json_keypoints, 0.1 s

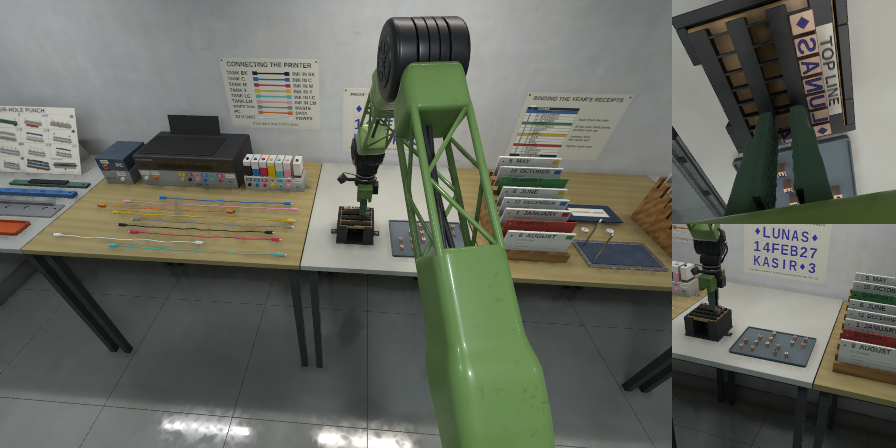R 921 170 95, 0 0 -100, 100 0 0, 13. Base. Camera 25 201 794, 76 5 -64, 7 -100 0
{"arm": {"points": [920.9, 169.3, 214.7, 904.5, 169.7, 94.7, 937.2, 169.5, 94.7]}, "base": [0.0, 0.0, 0.000]}

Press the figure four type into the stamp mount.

{"arm": {"points": [920.8, 169.4, 204.7, 910.9, 169.6, 84.7, 930.9, 169.6, 84.7]}}
